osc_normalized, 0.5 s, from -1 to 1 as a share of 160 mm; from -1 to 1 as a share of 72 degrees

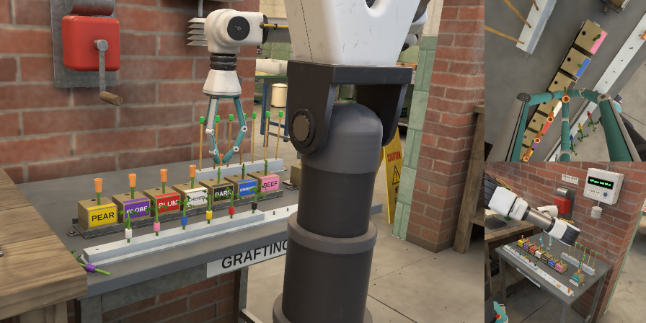R 479 -77 119, 0 0 -100, -99 -12 0, 7, tips 0 -9 199, 9 4 199, -9 6 199. Camera -446 414 401, 83 -49 -27, -50 -86 5

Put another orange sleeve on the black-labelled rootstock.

[0.003, 0.001, -0.078, 0.000, 0.000, 0.000, 1.00, 0.000, 0.000, 0.000, 0.000, 0.000, 0.000, 0.000, 0.000, 0.000]
